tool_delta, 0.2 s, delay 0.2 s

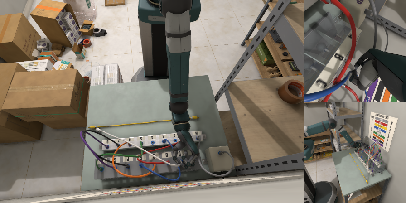R 85 689 56, -50 29 -82, 85 0 -52, 0, tips 17 37 106, 19 54 109, 7 45 63. Base. Camera 827, -3 90 44, 100 3 0

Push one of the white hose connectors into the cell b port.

R504499497500500500501t502513493i502486491m500500500 B500500500
